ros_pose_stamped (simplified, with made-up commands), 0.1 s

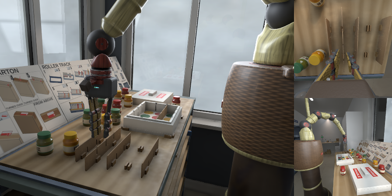R 517 458 105, 0 0 -100, -98 -18 0, 22. Base. Camera 102 972 395, 43 -87 -26, -89 -46 6
pose: {position: {x: 0.5166, y: 0.4576, z: 0.1052}, orientation: {x: 0.767, y: -0.642, z: 0.000, w: 0.002}}
gripper: {position: 0.0220}
base: {forward: 0.0000, left: 0.0000, turn_left: 0.000}

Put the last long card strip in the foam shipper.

pose: {position: {x: 0.5157, y: 0.4579, z: 0.0873}, orientation: {x: 0.767, y: -0.642, z: 0.000, w: 0.003}}
gripper: {position: 0.0140}
